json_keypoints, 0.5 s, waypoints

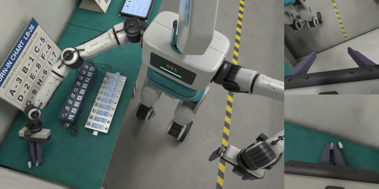R 735 -382 18, 64 30 -71, 43 -90 0, 12. L 362 376 259, 0 0 -100, 0 100 0, 128. Base. Camera 646 136 1183, -37 -20 -91, -51 86 2
{"right": {"points": [658.5, -418.5, 103.2, 728.0, -367.7, 18.1, 741.8, -396.5, 18.2]}, "left": {"points": [362.3, 376.3, 379.1, 362.4, 450.3, 259.1, 362.4, 302.3, 259.1]}, "base": [0.0, 0.0, 0.000]}

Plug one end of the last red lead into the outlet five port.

{"right": {"points": [614.5, -400.4, 206.2, 681.4, -378.2, 108.5, 692.4, -394.3, 114.5]}, "left": {"points": [362.5, 376.1, 379.2, 362.5, 450.1, 259.2, 362.5, 302.1, 259.2]}}
